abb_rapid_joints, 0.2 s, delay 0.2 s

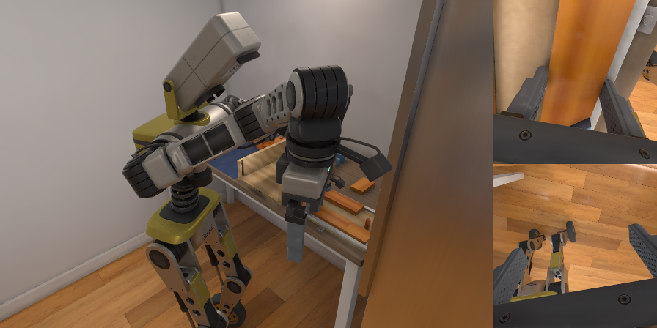R joints 118 -23 82 73 69 115 123, 453 -327 427, 0 0 -100, 0 -100 0, 110. L joints 43 54 -60 115 -117 92 29, 371 232 33, 0 1 -100, -42 -91 0, 55. Torso joints 457. Base. Camera 523 -689 748, -36 79 -50, 92 40 -4
T_ROB_R: MoveAbsJ [118.3,-23.4,81.6,73.3,68.9,115.2,123.3], vmax, fine, tool0;
T_ROB_R: g_MoveTo 110.0;
T_ROB_L: MoveAbsJ [43.2,54.0,-59.6,115.4,-117.4,92.4,28.6], vmax, fine, tool0;
T_ROB_L: g_MoveTo 55.4;
Set_torso [457.3];
Set_base [0.0,0.0,0.0];

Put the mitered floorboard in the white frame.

T_ROB_L: MoveAbsJ [43.1,54.0,-59.7,115.3,-117.5,92.2,28.6], vmax, fine, tool0;
T_ROB_L: g_MoveTo 70.4;
Set_base [0.2,0.0,0.0];
